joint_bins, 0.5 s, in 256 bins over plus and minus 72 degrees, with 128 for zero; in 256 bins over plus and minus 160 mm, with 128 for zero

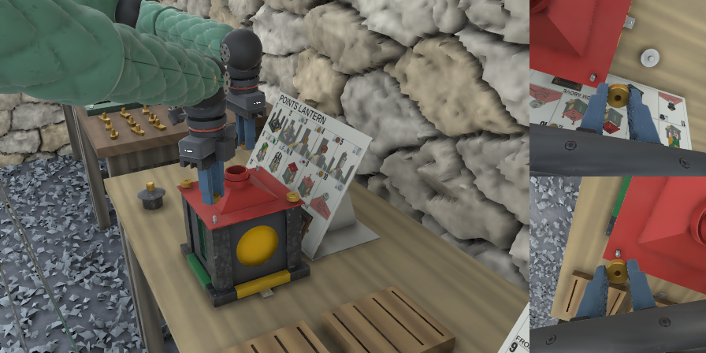R joints 63 81 -90 126 69 -71 -75, 523 -449 238, 0 0 -100, 83 55 0, 23. L joints 68 4 -88 86 -112 88 87, 684 -249 237, -1 0 -100, -8 100 0, 23. Torso joints 886. Camera 250 -1221 660, 40 81 -43, 89 -46 -4

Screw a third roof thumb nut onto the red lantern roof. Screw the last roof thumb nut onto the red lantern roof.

128 128 128 128 128 128 128 0 128 122 129 121 127 128 137 0 128
